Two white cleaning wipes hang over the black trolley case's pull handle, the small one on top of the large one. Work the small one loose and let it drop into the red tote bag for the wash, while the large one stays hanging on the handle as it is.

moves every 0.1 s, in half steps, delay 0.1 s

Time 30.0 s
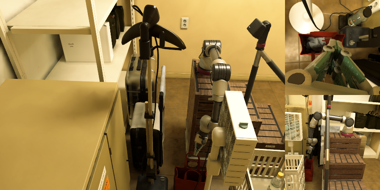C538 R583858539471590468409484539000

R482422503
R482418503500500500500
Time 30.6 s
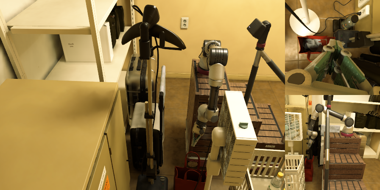C538 R576831539470590467409484538000

R481418501
R484432502
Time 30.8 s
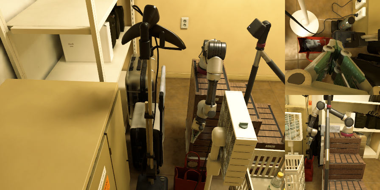C538 R574822539470589467409483538000

R488450501
R494472502
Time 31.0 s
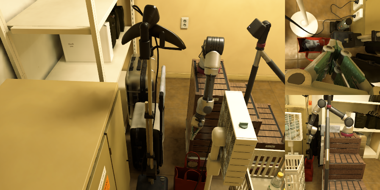C538 R573817539470590467409483538000

hold
hold
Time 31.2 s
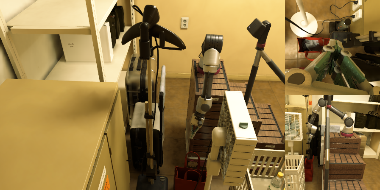C538 R572815539470590467409484538000

hold
hold
R501496502500500500540
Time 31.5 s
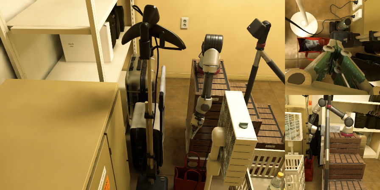C538 R572816539470590467409484538000

R501496502500500500540
R502496499498500501540
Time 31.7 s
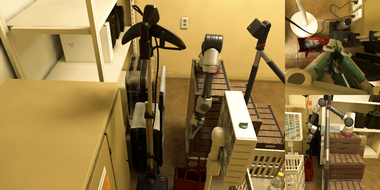C538 R572815540470590467409484538000

R503498500498500501540
R501498502500500500540
